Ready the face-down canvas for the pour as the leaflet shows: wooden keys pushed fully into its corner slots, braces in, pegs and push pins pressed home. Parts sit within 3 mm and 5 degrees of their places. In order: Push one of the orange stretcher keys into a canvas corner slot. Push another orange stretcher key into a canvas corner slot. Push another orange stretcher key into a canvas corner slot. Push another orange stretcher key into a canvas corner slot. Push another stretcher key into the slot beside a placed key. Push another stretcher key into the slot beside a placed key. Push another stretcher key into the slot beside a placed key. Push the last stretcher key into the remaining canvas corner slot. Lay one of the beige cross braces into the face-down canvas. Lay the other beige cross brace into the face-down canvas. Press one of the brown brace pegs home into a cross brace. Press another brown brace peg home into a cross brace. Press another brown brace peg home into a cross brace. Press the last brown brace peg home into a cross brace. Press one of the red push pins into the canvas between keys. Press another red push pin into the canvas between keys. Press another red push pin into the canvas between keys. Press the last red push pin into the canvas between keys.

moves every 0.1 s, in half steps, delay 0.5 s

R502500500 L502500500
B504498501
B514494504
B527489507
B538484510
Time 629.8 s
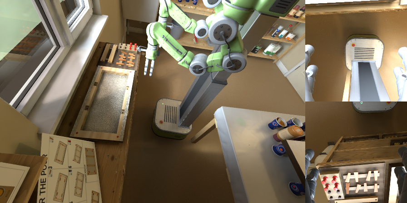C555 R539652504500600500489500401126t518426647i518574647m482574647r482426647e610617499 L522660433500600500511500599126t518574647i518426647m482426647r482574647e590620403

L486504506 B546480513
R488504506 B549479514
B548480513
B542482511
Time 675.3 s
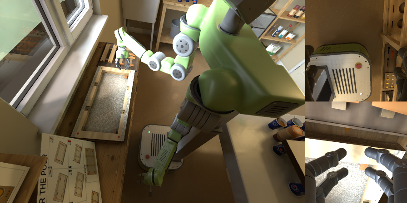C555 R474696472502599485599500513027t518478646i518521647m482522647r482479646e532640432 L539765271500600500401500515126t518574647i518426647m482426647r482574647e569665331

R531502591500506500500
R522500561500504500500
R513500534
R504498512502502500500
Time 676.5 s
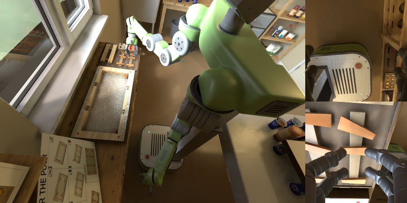C555 R485698511501598479600499504027t518478646i518521647m482522647r482479646e527630460 L539765271500600500401500515126t518574647i518426647m482426647r482574647e569665331

R502498496
hold
hold
R502510500
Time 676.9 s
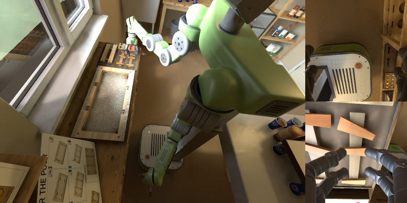C555 R485698511501598479600500504027t518478646i518521647m482522647r482479646e527630460 L539765271500600500401500515126t518574647i518426647m482426647r482574647e569665331

R502524500500500502500
R502526498
R502520496
R502510490
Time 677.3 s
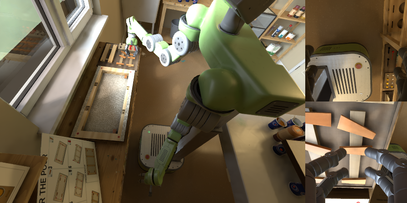C555 R485698511501598479600500504027t518478646i518521647m482522647r482479646e527631459 L539765271500600500401500515126t518574647i518426647m482426647r482574647e569665331

R502502484
R501498482
R502494484
R502482492
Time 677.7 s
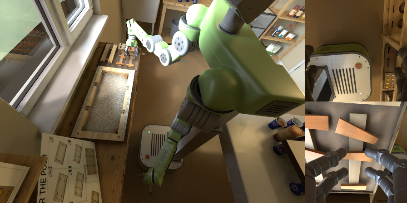C555 R485704510501598479600500504027t518478646i518521647m482522647r482479646e527633460 L539765271500600500401500515126t518574647i518426647m482426647r482574647e569665331

R502470498
R502468500
R502476500500504500500
R506486500504516500500
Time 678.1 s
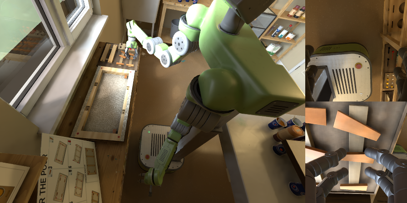C555 R485703507501598479600500504027t518478646i518521647m482522647r482479646e528635457 L539765271500600500401500515126t518574647i518426647m482426647r482574647e569665331

R510492498508530500500
R512496496512544498500
R514498496514552496500
R514498496514554496500
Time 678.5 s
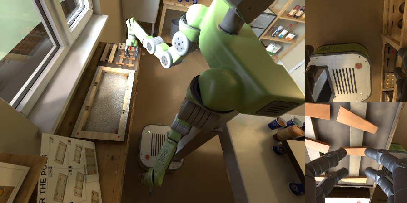C555 R485698508500598479600500503027t518478646i518521647m482522647r482479646e528633457 L539765271500600500401500515126t518574647i518426647m482426647r482574647e569665331

R514498496514554494500
R512498498514554492500
R512498498514554492500
R512498496512554490500
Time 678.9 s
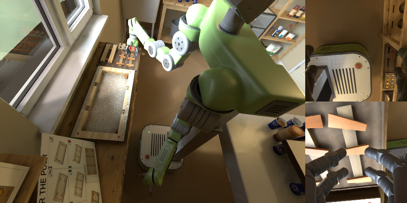C555 R487697508497599488596500473027t518478646i518521647m482522647r482478646e532639451 L539765271500600500401500515126t518574647i518426647m482426647r482574647e569665331

R512498496510554490500
R512498498510556488500
R514498498508556486500
R512498498506554486500
